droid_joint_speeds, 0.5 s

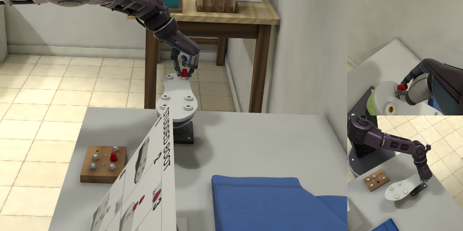R joints 97 5 -118 68 -111 53 -103, 633 42 967, 0 0 -100, 100 0 0, 5, tips 14 26 104, 13 51 106, 6 37 59, -8 35 53, -18 34 47. Torso joints 698. Base. Camera 583 -1344 1499, 2 90 -43, 100 0 4

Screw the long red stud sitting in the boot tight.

[0.00, 0.00, 0.00, 0.00, 0.00, 0.00, 0.00, 0.94, -0.026, 0.005, 0.001, 0.024, -0.004, 0.000, 0.000, 0.000, 0.000, 0.000, 0.000, 0.000, 0.000, 0.000, 0.000, 0.000, 0.000, 0.000, 0.000]
